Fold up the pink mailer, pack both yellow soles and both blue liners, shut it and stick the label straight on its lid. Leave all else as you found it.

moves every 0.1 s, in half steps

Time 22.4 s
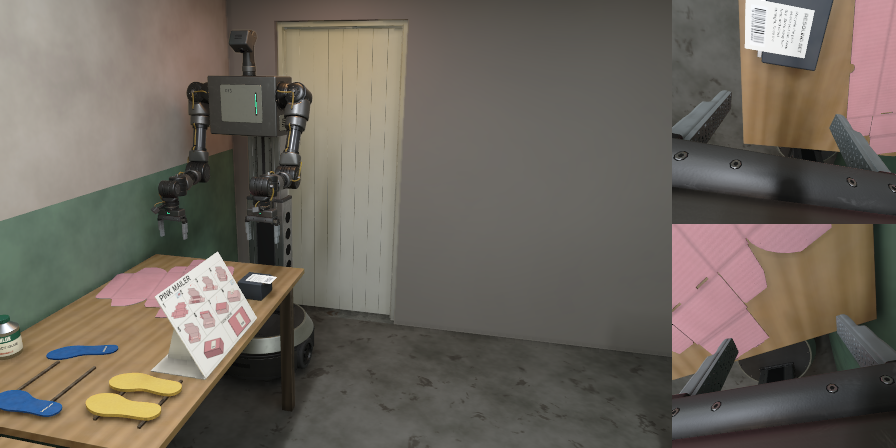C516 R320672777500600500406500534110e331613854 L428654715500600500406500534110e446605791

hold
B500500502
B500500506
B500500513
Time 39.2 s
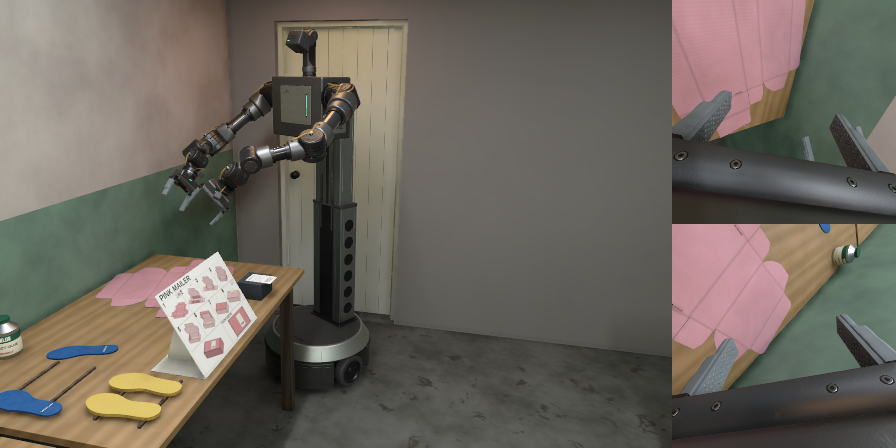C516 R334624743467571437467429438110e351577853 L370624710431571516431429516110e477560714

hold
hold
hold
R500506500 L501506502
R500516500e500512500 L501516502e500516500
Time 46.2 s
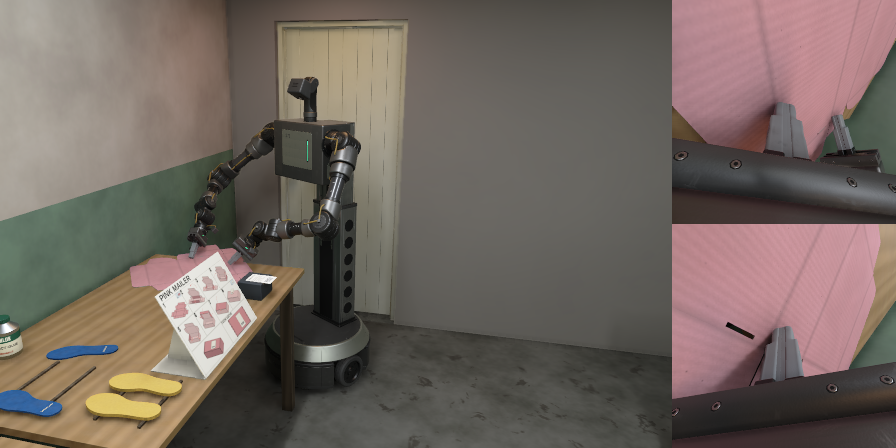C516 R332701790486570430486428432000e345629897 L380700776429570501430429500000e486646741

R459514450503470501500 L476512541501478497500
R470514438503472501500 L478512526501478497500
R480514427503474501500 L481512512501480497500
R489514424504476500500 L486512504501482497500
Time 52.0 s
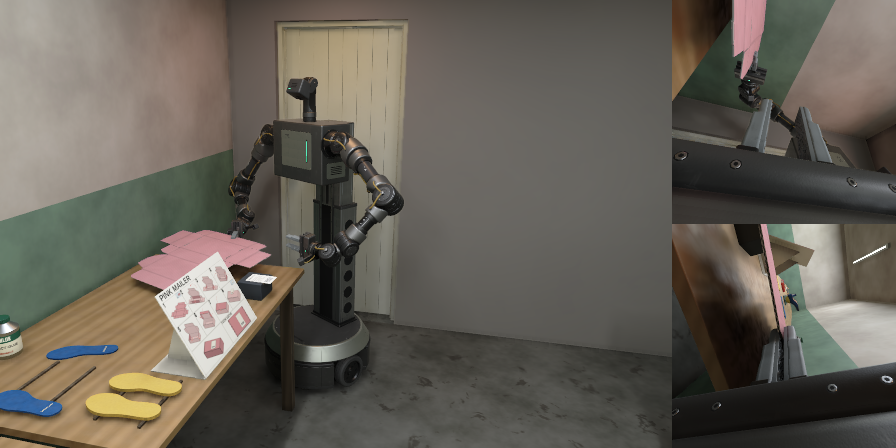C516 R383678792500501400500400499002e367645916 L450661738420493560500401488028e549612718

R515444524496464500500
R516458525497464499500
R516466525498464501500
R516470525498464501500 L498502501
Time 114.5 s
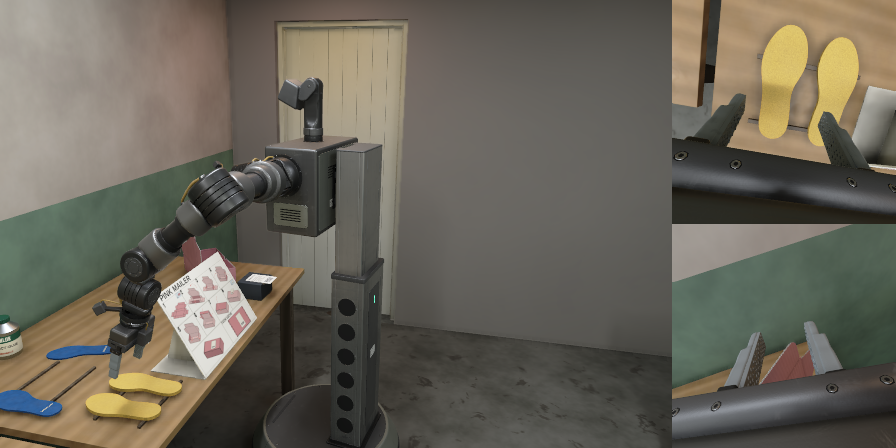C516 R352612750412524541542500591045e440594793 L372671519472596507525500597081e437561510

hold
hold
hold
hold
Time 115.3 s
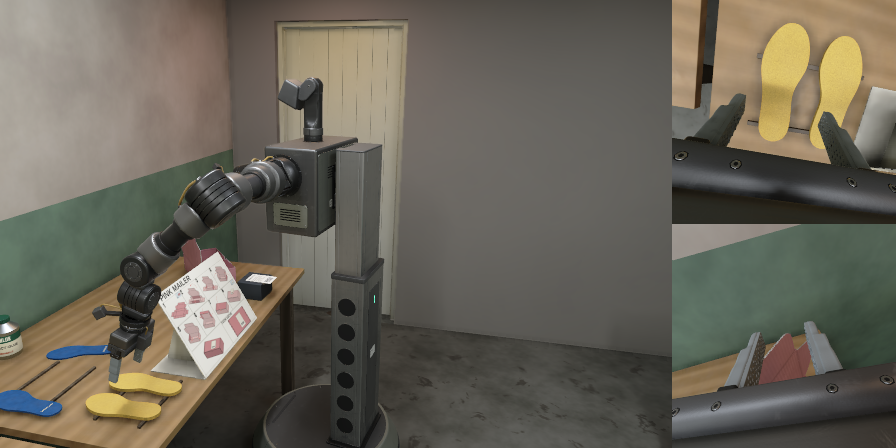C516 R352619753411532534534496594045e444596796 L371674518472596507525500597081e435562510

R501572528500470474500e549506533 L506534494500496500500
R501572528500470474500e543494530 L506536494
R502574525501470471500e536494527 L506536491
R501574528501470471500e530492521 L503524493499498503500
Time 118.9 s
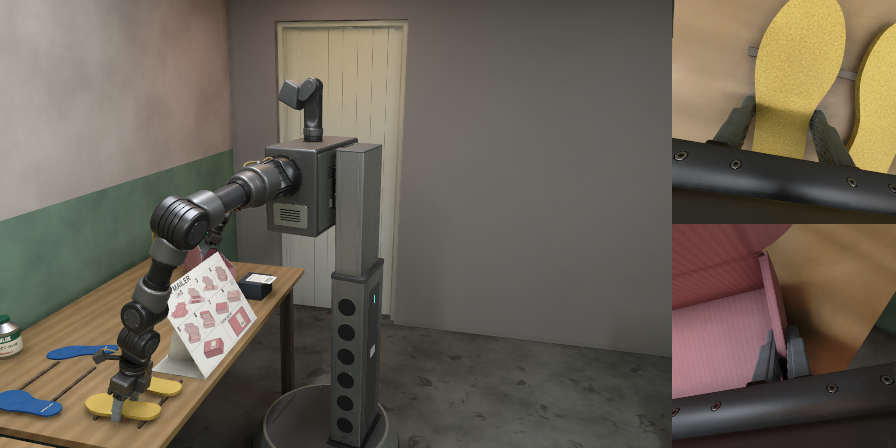C516 R350694771456587476451500587008e436606783 L368702518471595507523500597060e413578516

R504500473500514500500 L500484500
R510502449500528500500 L500470500
R517502425500536500500 L500462500
R521500421500538500500 L503460501
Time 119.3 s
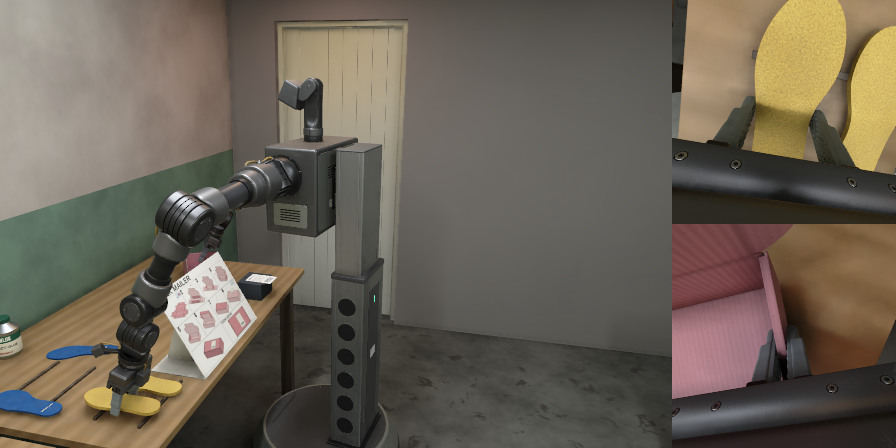C516 R351694763453587483465500594008e439608786 L368698518471595507523500597060e417575514

R518500417500536500500 L501460502
R515500415500534500500 L498462501
R515500412500532500500e488524470 L500474500
R517500411500530500500e481524462 L500488500
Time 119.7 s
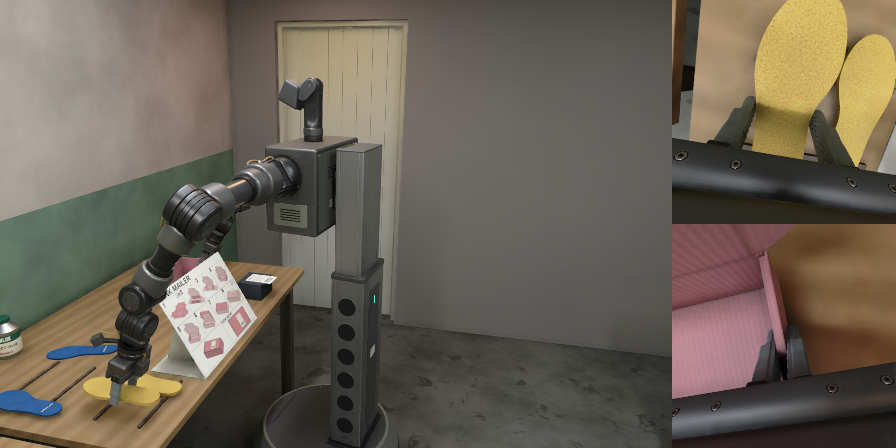C516 R354694747450587494488500599008e440613783 L368691518471595507523500597059e422571513

R515502412500528500500e478524457
R514502410500528500500e474528448
R514502410500526500500 L500500500
R514502410500526500500
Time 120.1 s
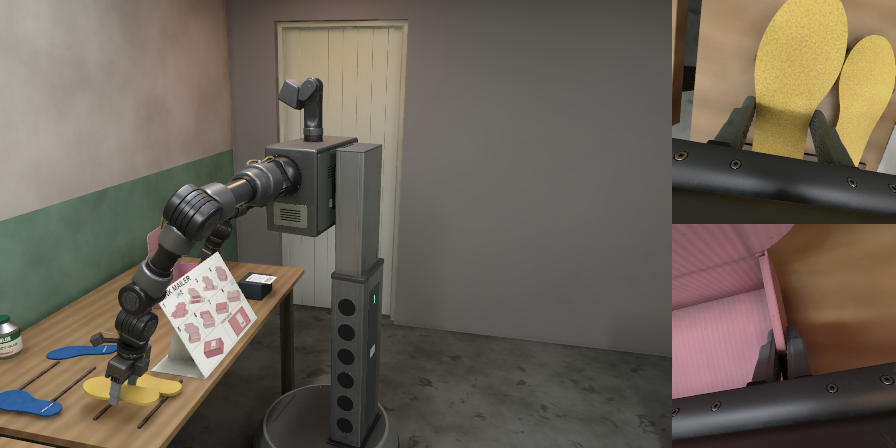C516 R357694730450586504508500600008e435618773 L368691518471595507523500597059e422571513

R514502413500524500500
R512502419500522500500
R508502445500516500500
R504502476
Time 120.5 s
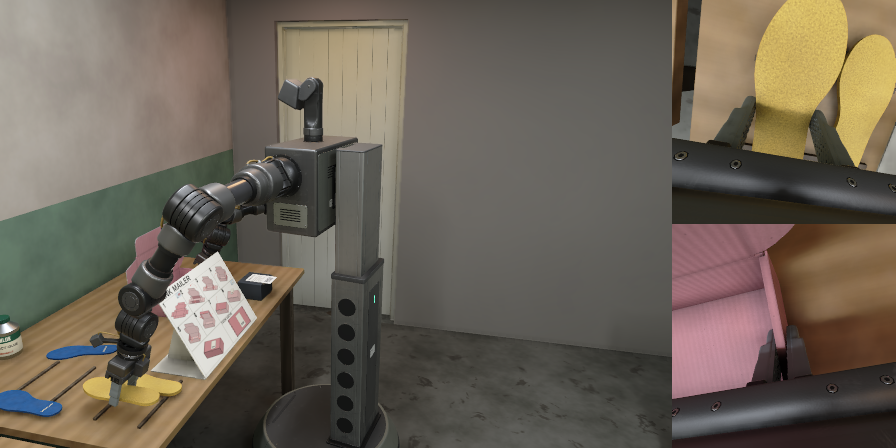C516 R360694715451586512523500597008e431624760 L368691518471595507523500597059e422571513

hold
hold
hold
hold
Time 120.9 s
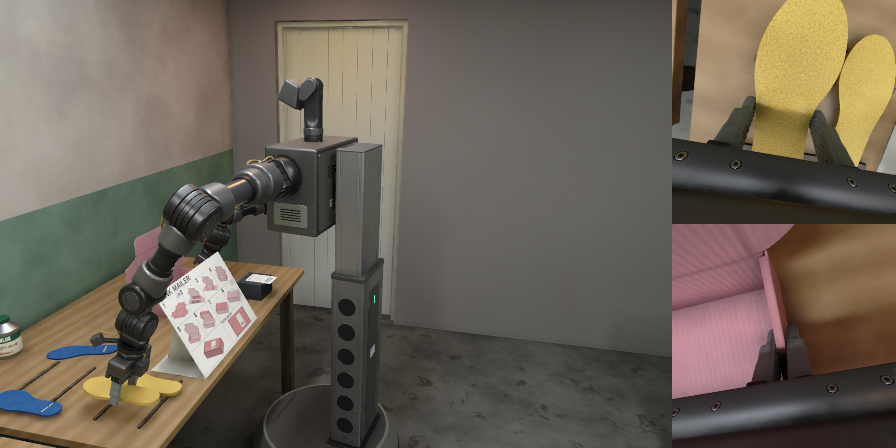C516 R360694715451586512523500597008e431624760 L368691518471595507523500597059e422571513

L467488526500506500500
L434476554500510500500
R498502501 L408470575500514500500
L406474579500514500500
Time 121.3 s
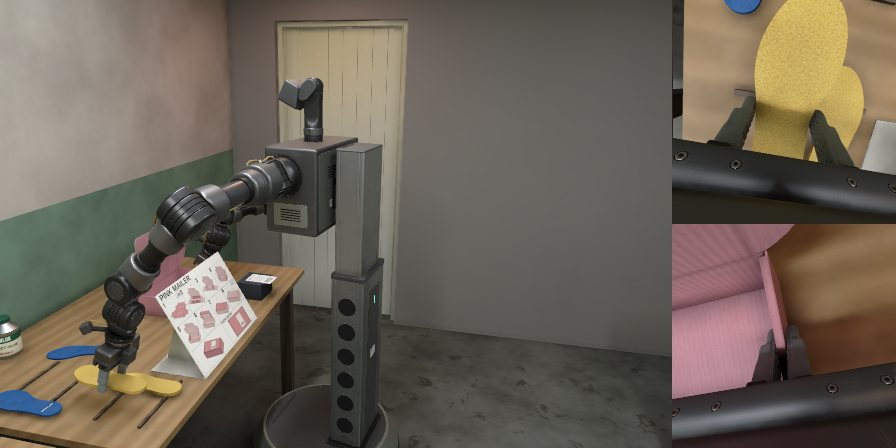C516 R360694715451586512523500597008e431624760 L356687527472596509530500596059e418573514

L411478583500518500500
L418480590500520500500
L432480602498526501500
L447480610498530501500
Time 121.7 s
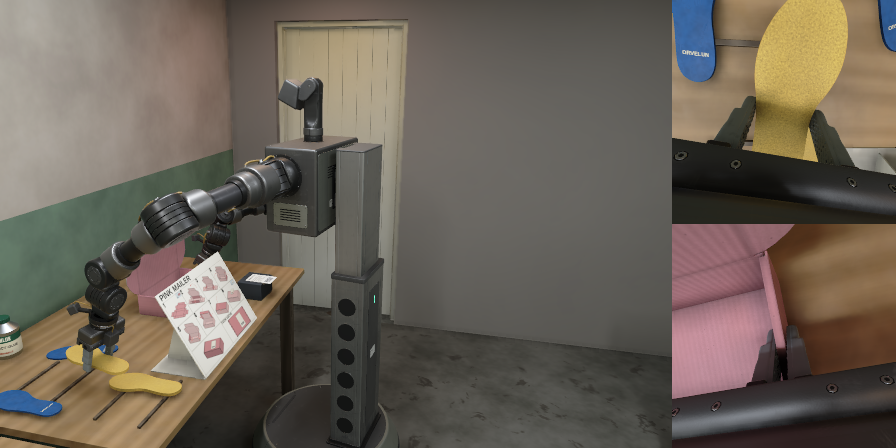C516 R360694715451586512523500597008e431624760 L341683545473596512543500590059e407577519

L468482617500534500500
L483482622500538500500
L499486626500540500500
L508486625501542502500
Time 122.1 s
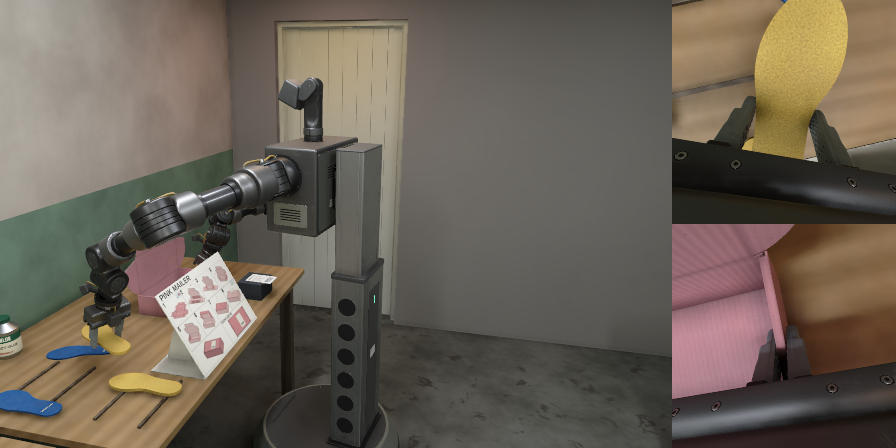C516 R360694715451586512523500597008e431624760 L338680568477596518564501577059e398580525

L514486626503544501500e455506533
Re496494500 L515486623502544499500
L513486625502544499500
L513488625500542500500
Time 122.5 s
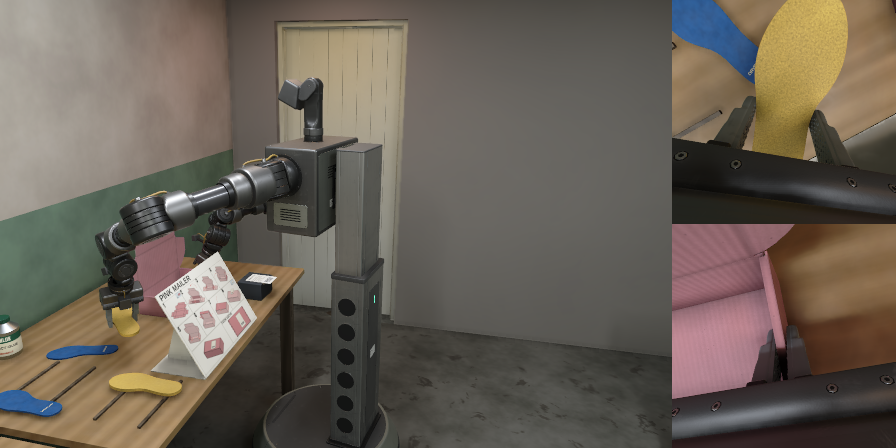C516 R360694715451586512523500597008e431624760 L340678592484595525584500555059e388581532

L515490623500542500500
L515488623500540500500
L515490623500540500500
L513492625500538500500
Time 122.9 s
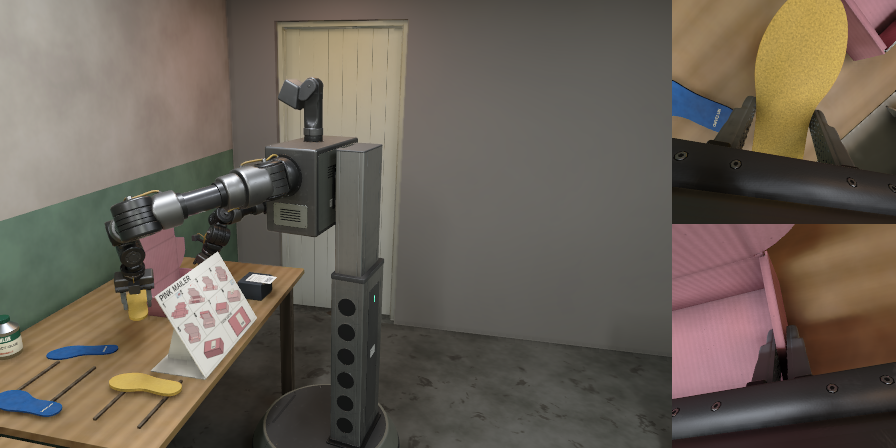C516 R360694715451586512523500597008e430623760 L343676616491595528595500530059e377584545

L515494623500536500500
L513496622500534500500
L515500623500534500500
L513502622500532500500e453506606
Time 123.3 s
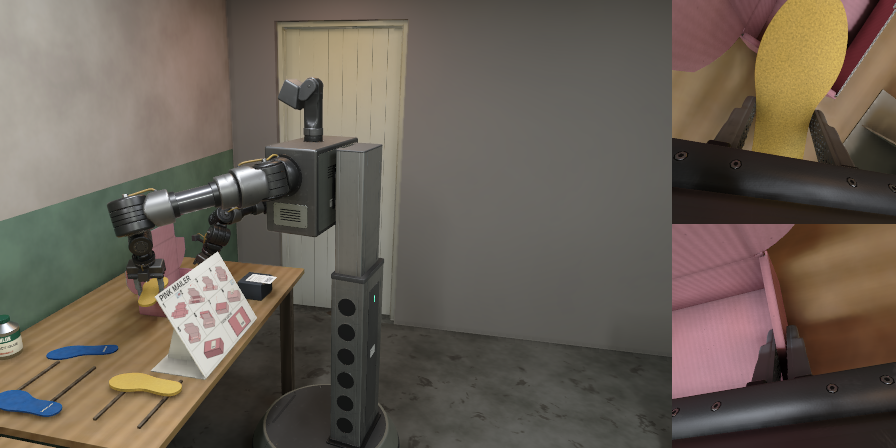C516 R360694715451586512523500597008e431623760 L346676639498596529600500507059e367587562

L515502623500530500500
L513502622500528500500
L515504621500528500500
L513506617502528499500
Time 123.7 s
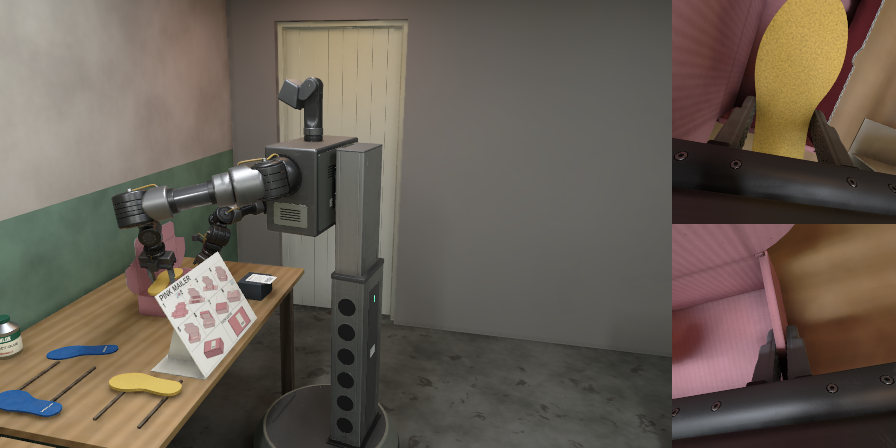C516 R360694715451586512523500597008e431623760 L348677663504596529599500488059e360588584

L513520603502524499500
L509538582501518502500e496520590
L508558554501512502500
L503570531
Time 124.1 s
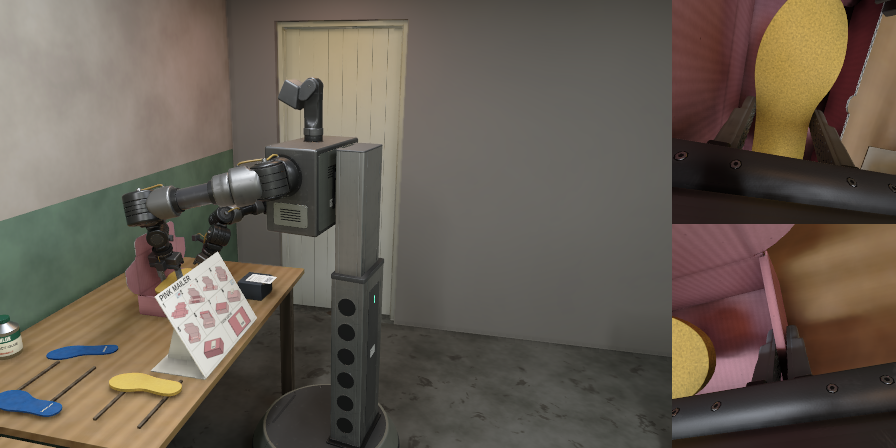C516 R360694715451586512523500597008e431624760 L350685677507596529597500477059e358592602

L504576517
L503576512
L504564510
L502550503500498500513
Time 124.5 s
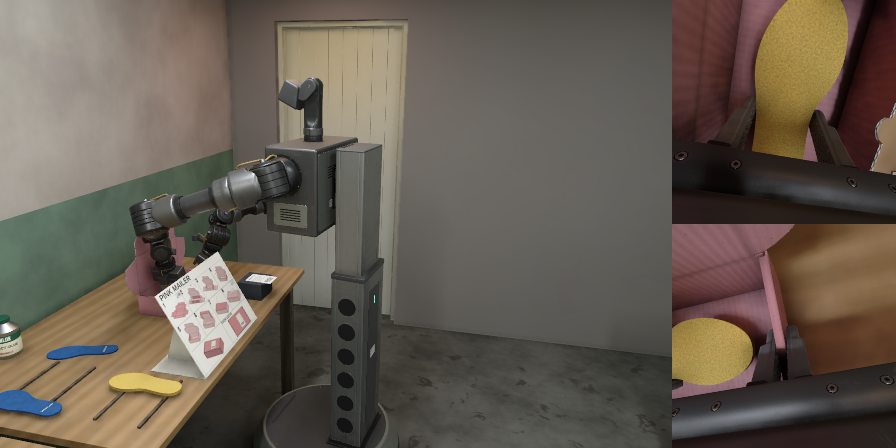C516 R360694715451586512523500597008e431624760 L350697680507595529597500477059e361602608

L500530500
L499512498500500500500
hold
hold
hold
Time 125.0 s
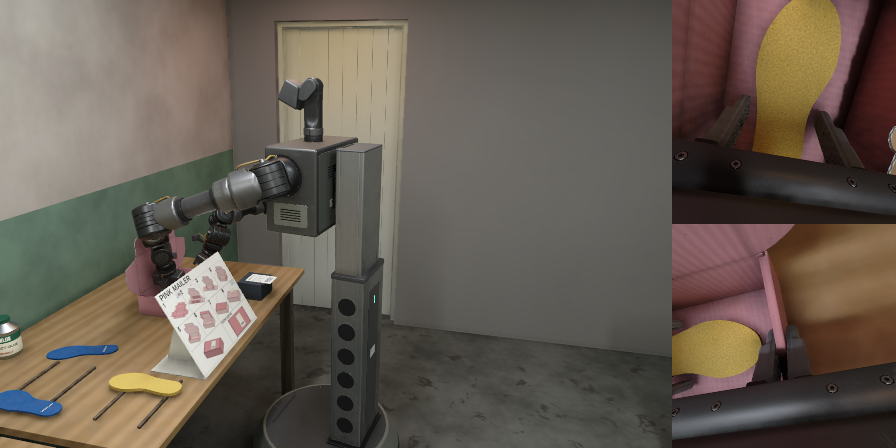C516 R360694715451586512523500597008e431624760 L351701680507595529597500477072e362604609

L500454500
L500408500500500500522e480440480
L496376493500498500500
L498384478500494500500
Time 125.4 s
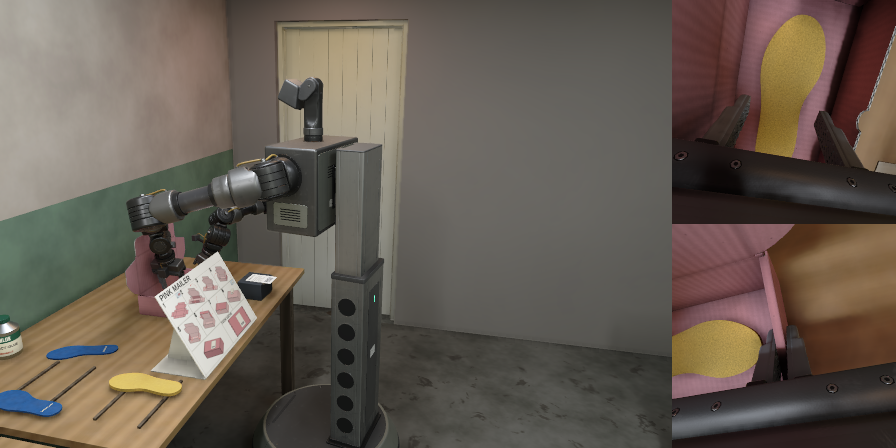C516 R360694715451586512523500597008e431623760 L350690680507595529597500477072e359595605

L494418442500486500500
L490454407500480500500
L486484381499474498500
L483494373499472498500e519488381
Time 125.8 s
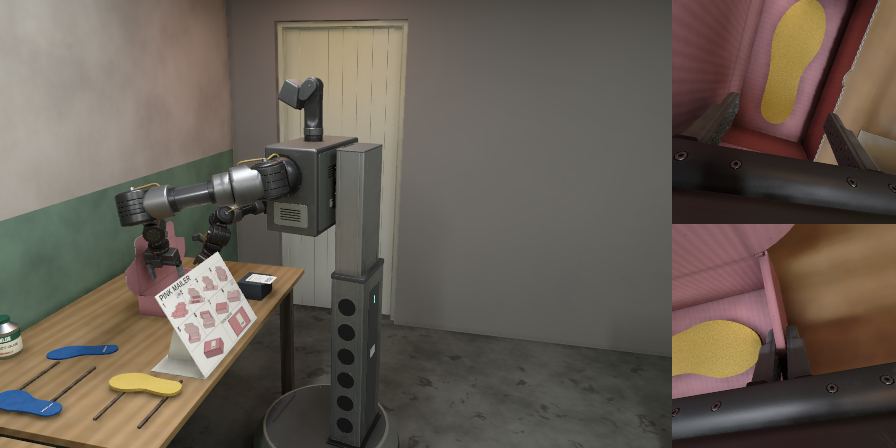C516 R360694715450586512523500597008e431623760 L349676664503595530599501489094e359589588

L484498375499472498500e526486384
L485498377500472500500e532486387
L485498379500470500500
L485500377500468500500
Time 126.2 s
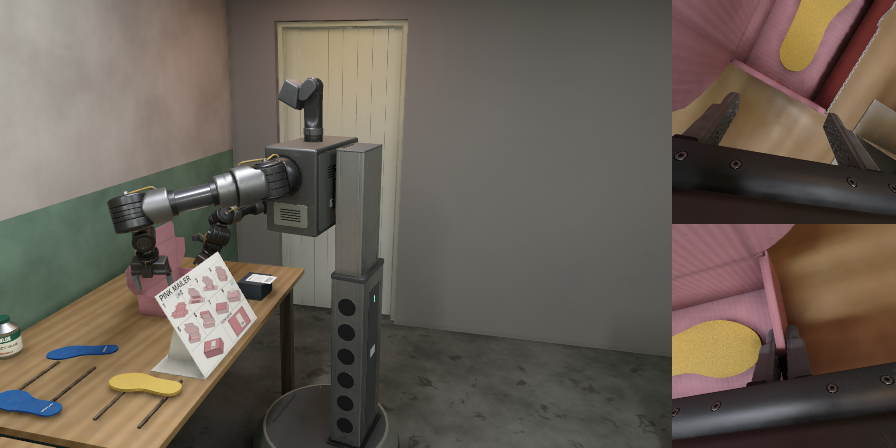C516 R360694715450586512523500597008e431624760 L346675640497596529600500508094e365586566

L485502377500466500500
L487506375500464500500
L487506378500462500500
L488508380500460500500
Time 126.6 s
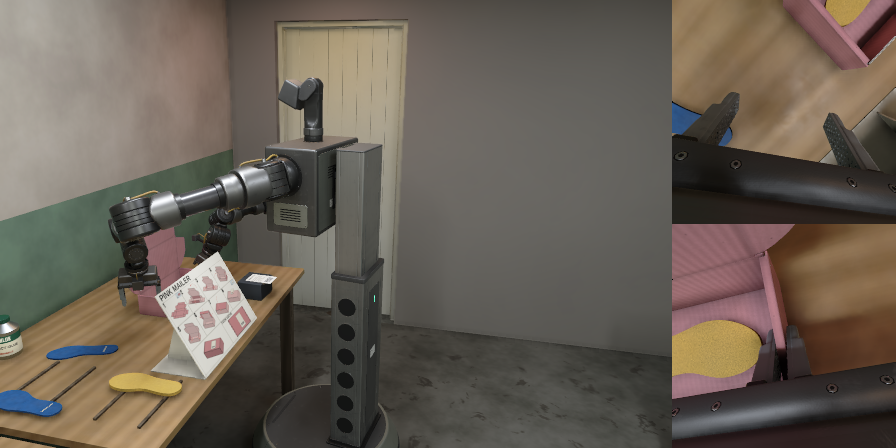C516 R360694715450586512523500597008e431624760 L343676617490595528595500532094e376585547

L488510384500456500500
L489512386499456498500e555484437
L489512389500454500500e551484446
L490512390500456500500
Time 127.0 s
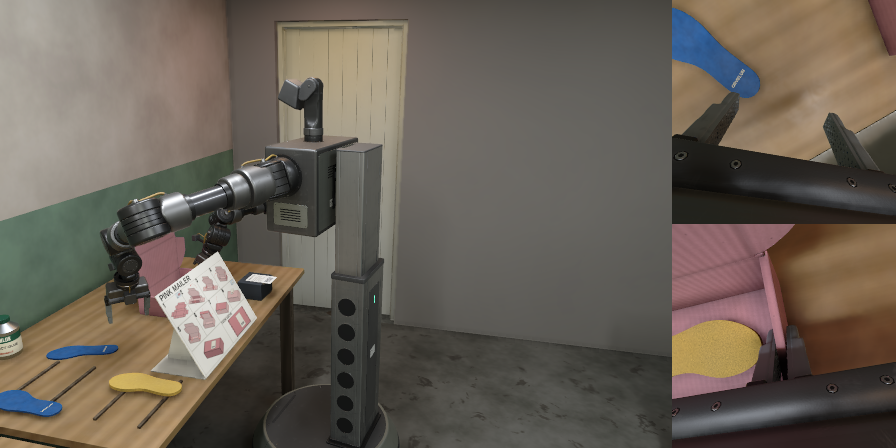C516 R360694715451586512523500597008e431623760 L342678597484596525584500555094e386583534

L491514392500456500500
L491512392500456500500
L491512392500456500500
L491512392500456500500
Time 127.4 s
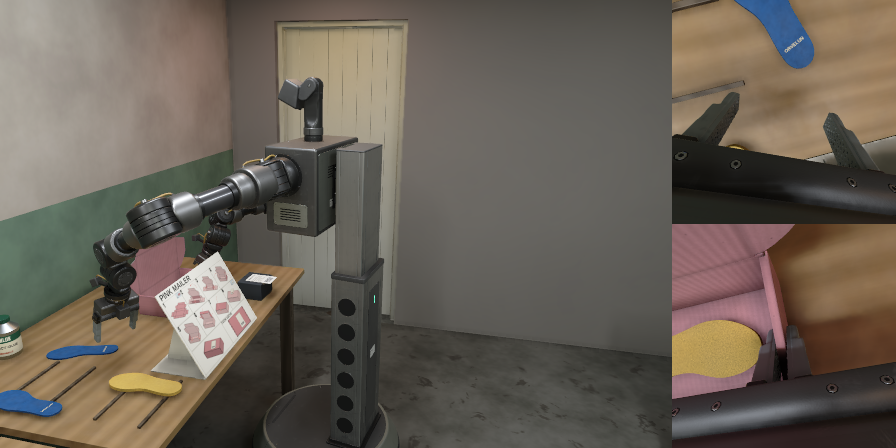C516 R360694715450586512523500597008e431623760 L340680576477595519564500577094e396581527

L492512391500456500500
L498510397498458501500
L533506415498468501500
L571502441500478500500
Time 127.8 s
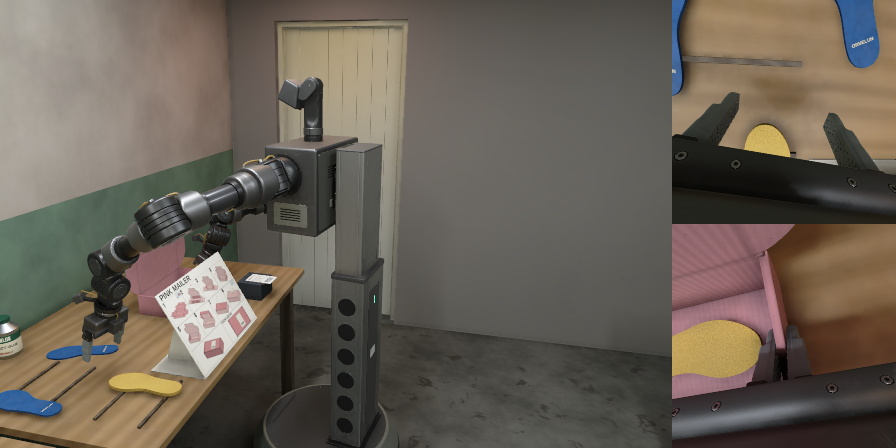C516 R360694715450586512523500597008e431623760 L340682554472595511538500593094e403579522

L599496454500486500500
L604494458500488500500
Re499502498 L602496456500488500500e576466466
L601498457500488500500
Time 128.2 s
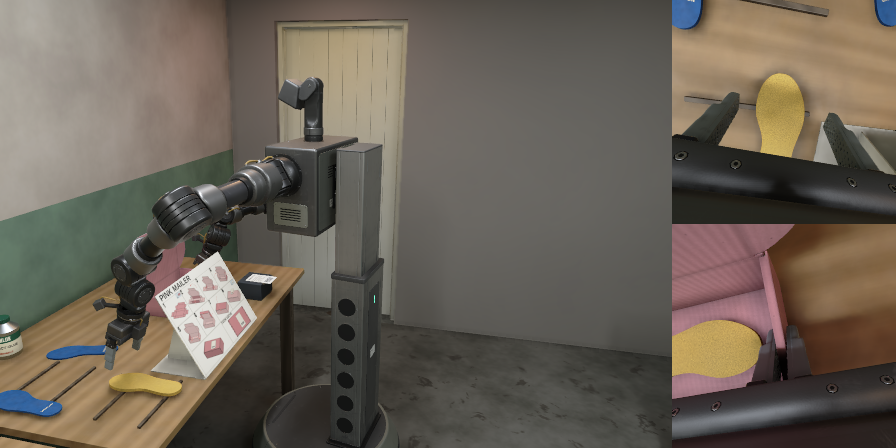C516 R360694715450586512523500597008e431623760 L359682545472596508529500596094e417572515

L602496459500488500500
L597496459500488500500
L564496474
L527500487
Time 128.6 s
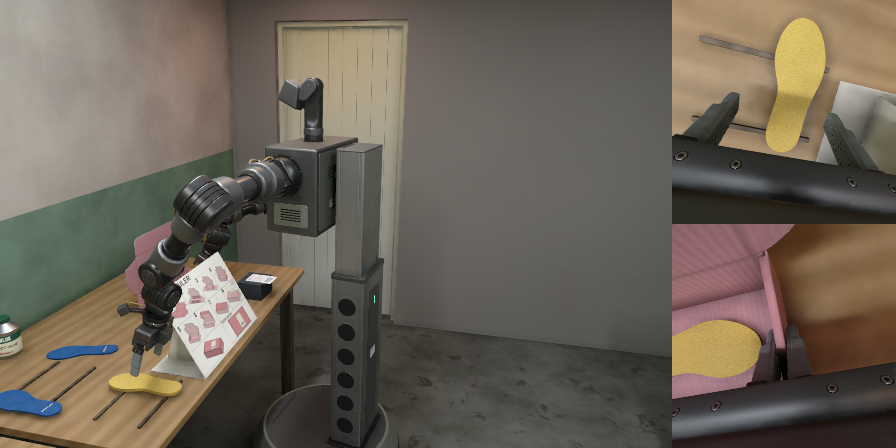C516 R360694715450586512523500597008e431624760 L377681538471595506522500598094e429565511

hold
L498502501
hold
L494518506
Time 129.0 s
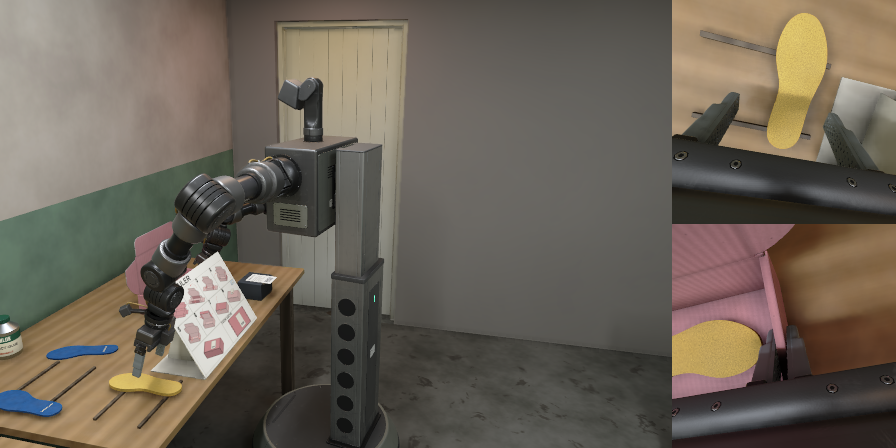C516 R360694715450586512523500597008e431624760 L377681538471595507522500598094e429565511

L484552512
L479576516
L481580515
L488570510
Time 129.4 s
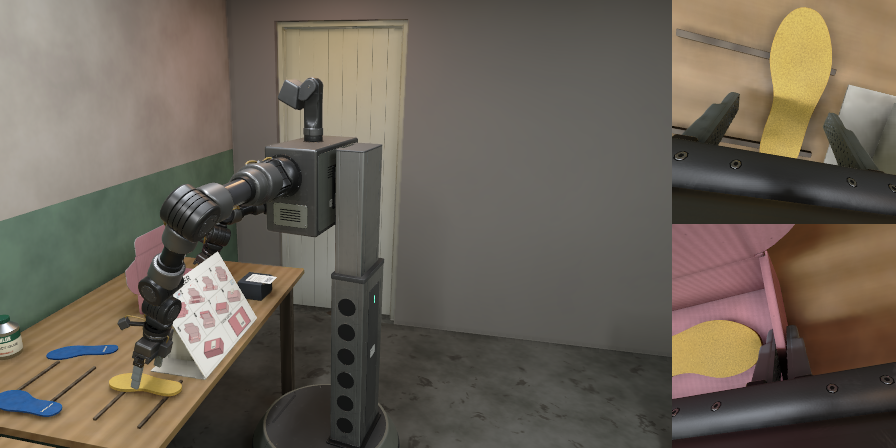C516 R360694715450586512523500597008e431624760 L374693540471595507522500598094e419572514

L496558505
L499540503
L500520500
L500506500
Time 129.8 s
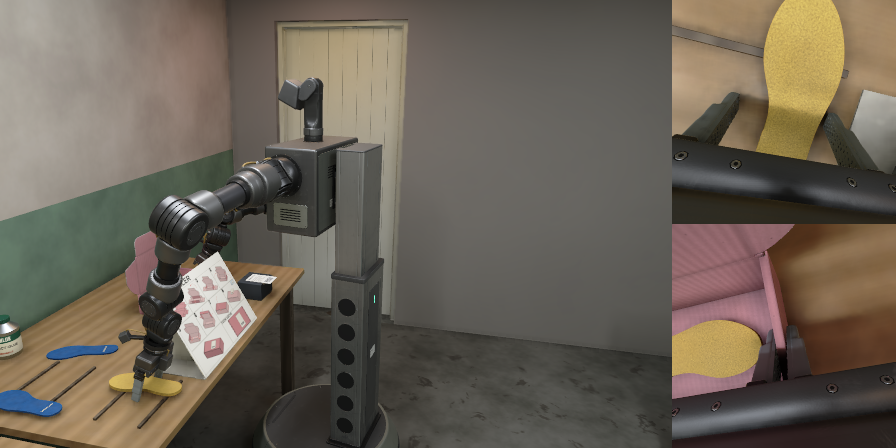C516 R360694715450586512523500597008e431624760 L373702541471595507522500598094e412578517

hold
L501500502500500500460
L501500502500500500460
L500500500500500500460
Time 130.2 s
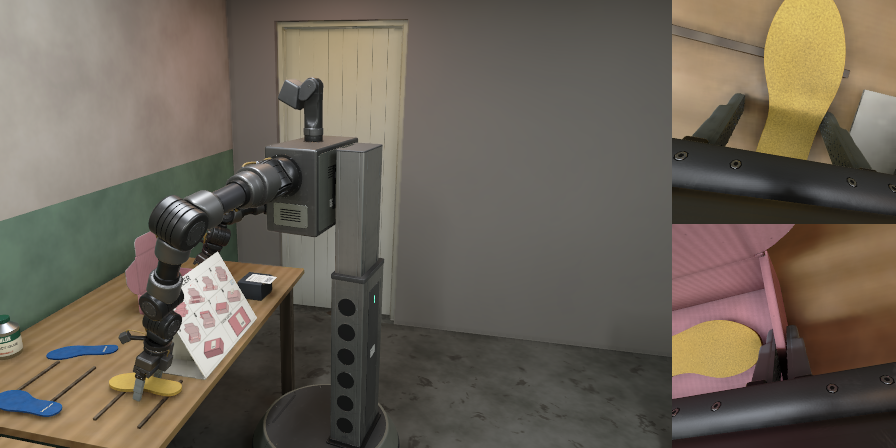C516 R360694715450586512523500597008e431624760 L374702541471595507522500598076e412578517

L500500500500500500460
L500500500500500500460
L500500500500500500490
L500486500500500500490
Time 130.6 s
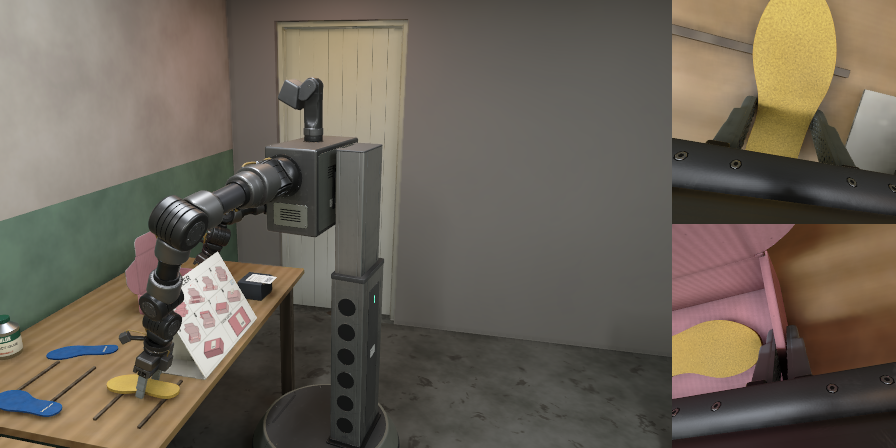C516 R360694715450586512523500597008e431624760 L374702541471595507522500598060e412578517

L500466500500500500490
L498448501
L501440502
L500450500500500500490
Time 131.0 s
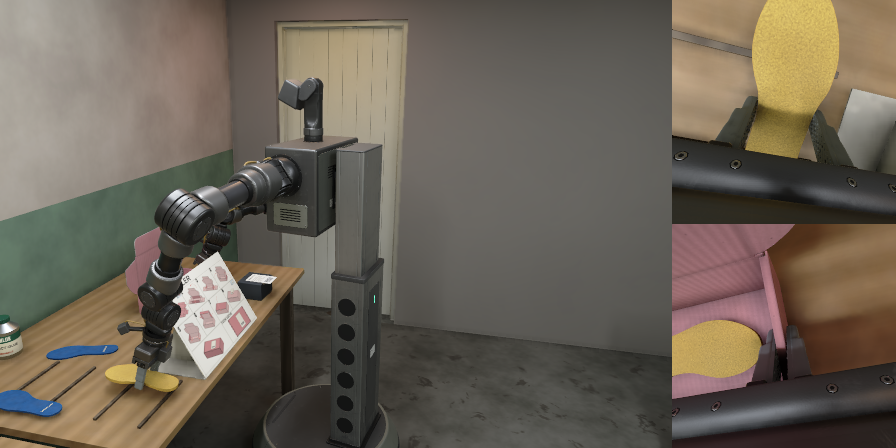C516 R360694715450586512523500597008e431624760 L374695541471595507522500598058e418573514

L500472500500500500490
L498492501500500500490
L500500500500500500490
L500500500500500500490
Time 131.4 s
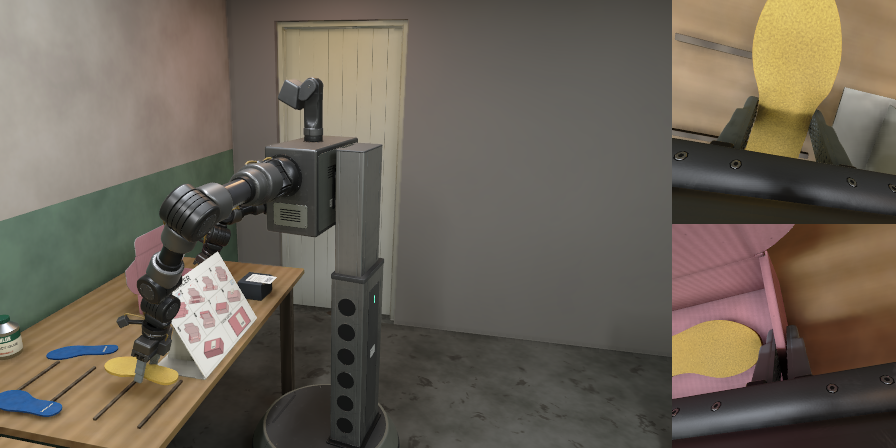C516 R360694715451586512523500597008e431624760 L374691541471595507522500598056e420571513

L494498502500502500500
L461488513500506500500
L422476526500510500500
L394472534500514500500
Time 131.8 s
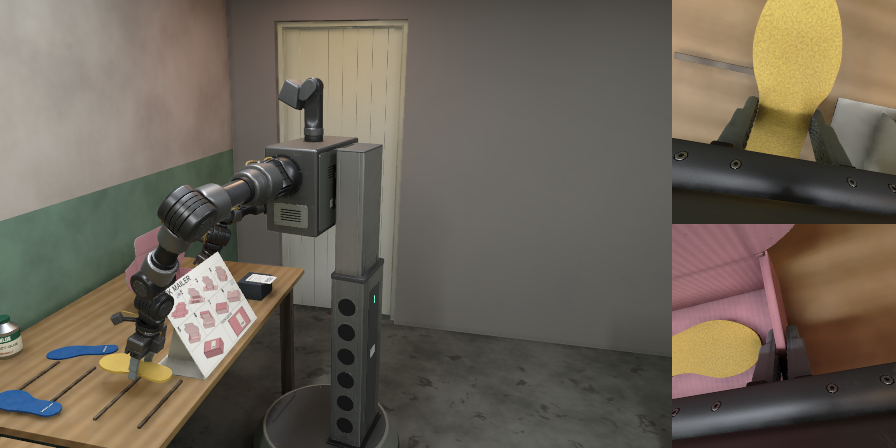C516 R360694715450586512523500597008e431624760 L367689543471595508525500597055e418572514

L388474540500518500500
L393476552500522500500
L403476567500526500500
L423476584498532501500
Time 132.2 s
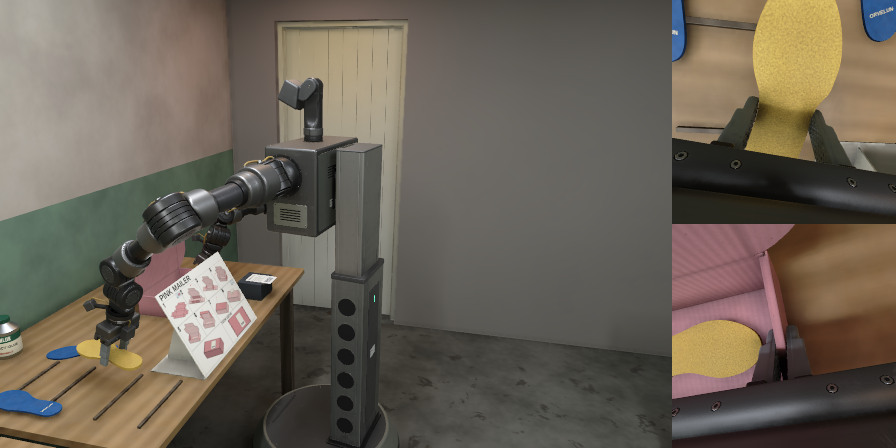C516 R360694715451586512523500597008e431624760 L346684552473595512539499592055e406577519

L449480599498538501500e438514537
L473482607498542501500
L490482611500544500500
L503486612500544500500
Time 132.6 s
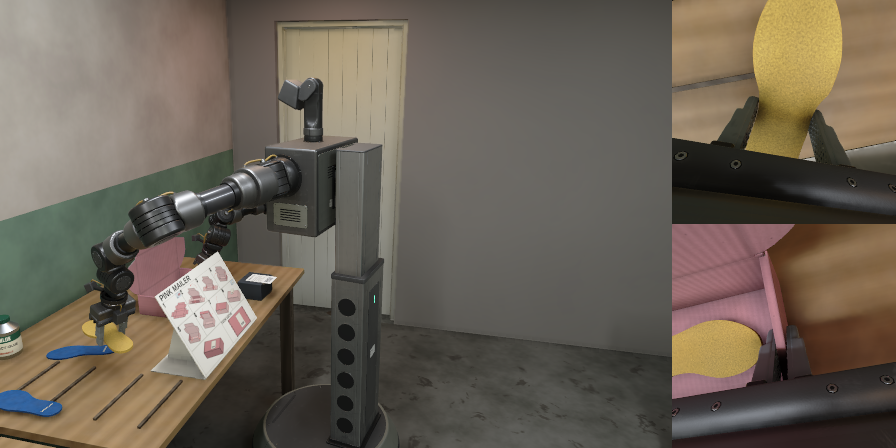C516 R360694715451586512523500597008e431624760 L339680572477596518562500579055e396580526

L508486613502544499500
L511488611500544500500
L510486612500544500500
L512486616500544500500
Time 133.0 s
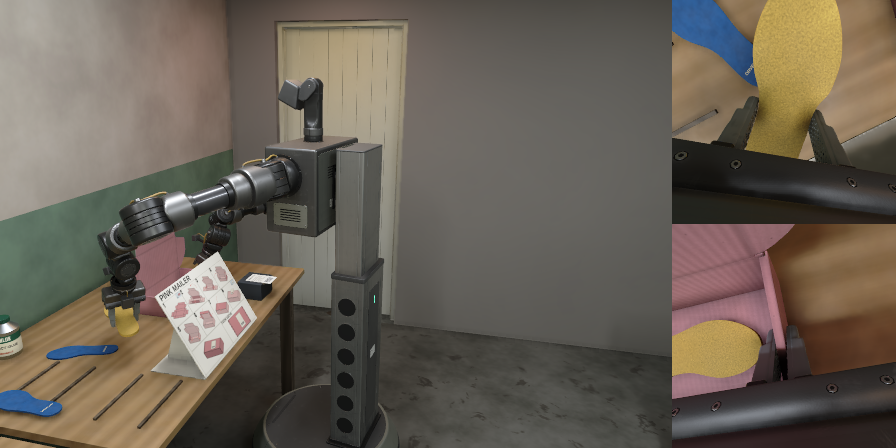C516 R360694715450586512523500597008e431624760 L341678593483596524582500557055e387582534

L511488614502542499500e445506559
L513490617502542499500e441504568
L511490618500542500500e441504575
L515492621500540500500e442510584
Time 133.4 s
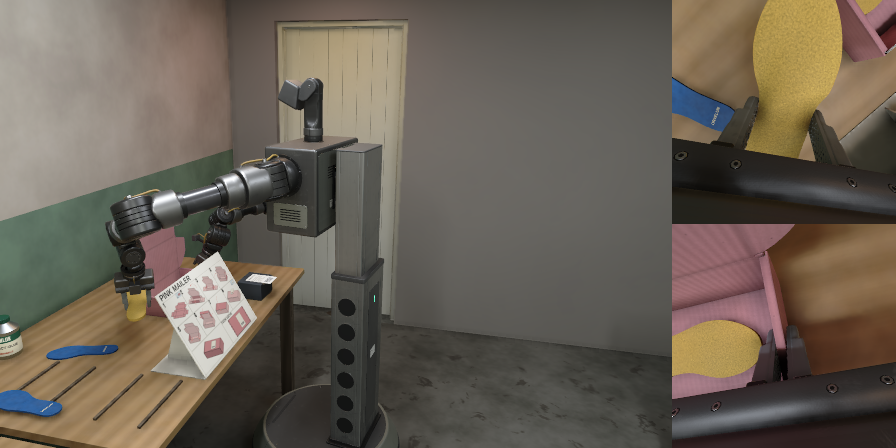C516 R360694715450586512523500597008e431624760 L343676615491596528595500532055e375583547

L515494623500538500500e443510593
L516500622500536500500e449510594
L516500622501534502500e453512601
L518502621501530502500e458508602
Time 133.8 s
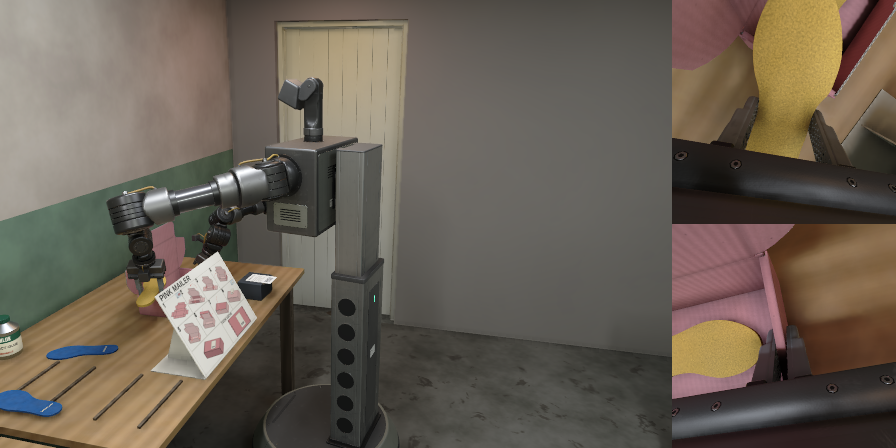C516 R360694715450586512523500597008e431624760 L346676639498596529600500508055e365586565

L517502620500528500500
L517504620500530500500
L517504620500530500500
L517512612502528499500
